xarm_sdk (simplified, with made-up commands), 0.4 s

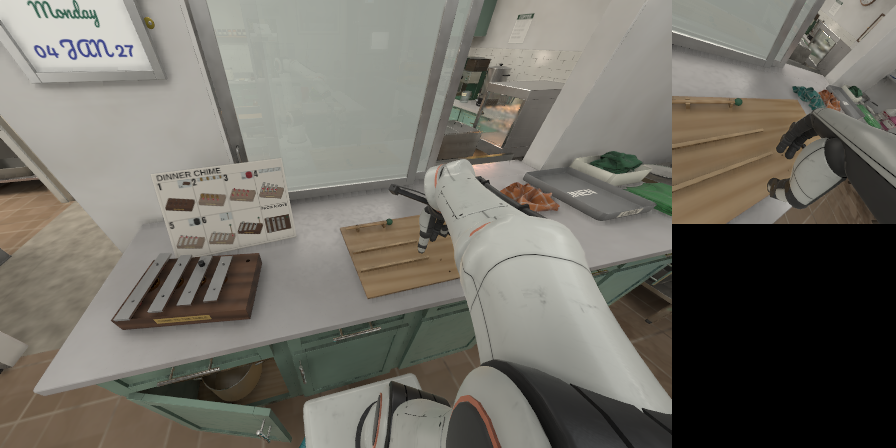R 450 -239 1089, 0 2 -100, 67 -74 -1, 48, tips 22 32 177, 33 101 178, 9 101 178, -14 57 94, -31 56 84. Base. Camera 24 138 1563, 75 -17 -64, -21 -98 0
arm.set_servo_cartesian([449.5, -238.6, 1088.7, -179.2, -0.4, 42.0])
arm.set_gripper_position(298)
arm.move_thumb(21.6, 31.8, 177.0)
arm.move_index(33.3, 101.1, 178.2)
arm.move_middle(9.1, 100.7, 177.9)
arm.move_ring(-13.7, 57.2, 93.7)
arm.move_little(-30.5, 56.0, 84.2)
base.move(0.0, 0.0, 0.0)

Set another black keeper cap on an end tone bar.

arm.set_servo_cartesian([432.6, -328.2, 1046.9, -179.4, 0.1, 29.5])
arm.set_gripper_position(299)
arm.move_thumb(21.7, 32.2, 177.2)
arm.move_middle(9.4, 100.1, 178.4)
arm.move_ring(-13.7, 57.2, 93.8)
arm.move_little(-30.3, 56.0, 84.3)
